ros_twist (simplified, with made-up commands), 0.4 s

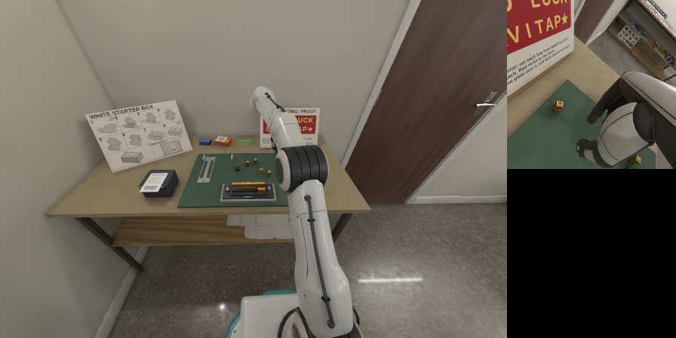R 756 -25 96, -1 8 -100, 8 -99 -8, 18, tips 21 39 177, 21 95 178, 9 61 105, -14 57 94, -30 56 84. Base. Head -3 40. Camera 27 153 590, 77 -3 -64, -4 -100 0

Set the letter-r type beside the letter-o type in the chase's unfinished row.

twist: {linear: {x: 0.131, y: -0.072, z: -0.033}, angular: {x: -0.24, y: -0.04, z: 0.99}}
gripper: {position: 0.017}
thumb: {thumb_x: 0.000, thumb_y: 0.000, thumb_z: 0.000}
index: {index_x: 0.003, index_y: -0.001, index_z: 0.000}
middle: {middle_x: 0.000, middle_y: 0.000, middle_z: 0.000}
ring: {ring_x: 0.000, ring_y: 0.000, ring_z: 0.000}
little: {little_x: 0.000, little_y: 0.000, little_z: 0.000}
cmd_vel: {linear: {x: 0.000, y: 0.000}, angular: {z: 0.000}}
head: {pan: 0.00, tilt: 0.00}
